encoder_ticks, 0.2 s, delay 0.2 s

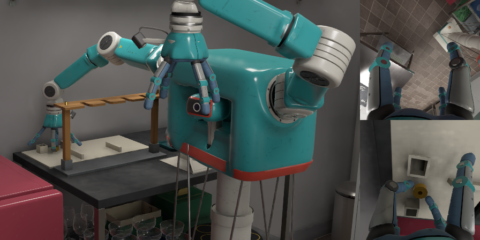R joints 51 96 -105 60 136 -51 -106, 263 -761 28, 0 0 -100, 46 89 0, 38, tips 0 -26 123, 92 0 112, 0 25 123, -92 0 112. L joints 104 80 -70 84 -69 114 -58, 436 398 436, 0 0 -100, 0 -100 0, 126, tips 0 73 123, 73 0 123, 0 -73 123, -73 0 123. Torso joints 514. Base. Camera 1017 1316 656, -52 -82 -23, -85 53 3
2631,3135,848,2730,3598,1466,840,38,0,-26,123,92,0,112,0,25,123,-92,0,112,3233,2958,1252,3007,1265,3350,1392,126,0,73,123,73,0,123,0,-73,123,-73,0,123,514,0,0,2048

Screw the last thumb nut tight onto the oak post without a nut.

2625,3134,852,2731,3597,1469,844,33,0,-22,123,96,0,108,0,21,123,-96,0,108,3233,2957,1252,3006,1265,3350,1391,126,0,73,123,73,0,123,0,-73,123,-73,0,123,514,0,0,2048
